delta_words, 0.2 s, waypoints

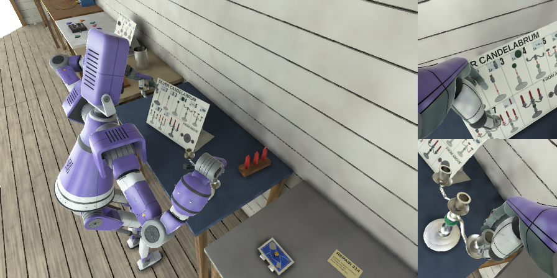R 15 813 614, 0 100 0, 33 0 94, 25, tips 14 27 124, 24 66 125, 6 67 125, -10 43 56. L -334 782 1183, 22 94 -26, -77 1 -64, 37, tips 15 -11 124, 15 -82 125, 6 -44 74, -10 -40 66. Base. Camera 1035, -1 70 72, 100 1 0

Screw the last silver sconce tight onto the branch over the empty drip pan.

R right 1 down 6 away 1 close 15t500507499i500497499m500495499r500500500 L right 0t500500500i500500500m500500500r500499499 B500500500
